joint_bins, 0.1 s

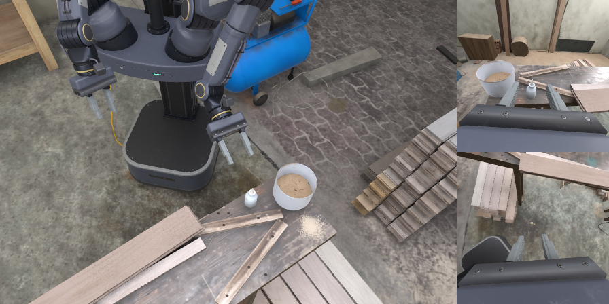R joints -61 39 -43 107 27 29 124, 474 13 219, 34 25 -91, 83 -53 16, 36. L joints 30 38 10 125 24 -68 152, 500 420 153, 72 58 -38, 62 -78 0, 56. Torso joints 515. Camera 1061 476 1013, -55 -9 -83, -20 98 3

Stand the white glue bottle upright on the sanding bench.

done
